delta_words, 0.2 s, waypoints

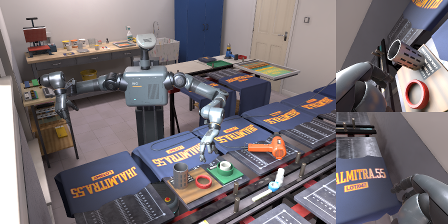R -552 636 1270, 32 92 24, -19 31 -93, 71, tips 17 -13 122, 29 105 124, 6 44 75, -13 40 67. L 201 793 1097, 20 93 -31, 74 6 67, 94, tips 16 9 123, 29 -102 125, 6 -102 124, -13 -40 66. Base. Camera 937, -1 44 90, 100 2 0

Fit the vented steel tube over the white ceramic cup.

R right 0 open 1t500500500i500500500m500501500r500500500 L left 47 up 23 near 19 ccw 5 tipright 1 close 1t500499500i500500500m500500500r500500500 B500500500
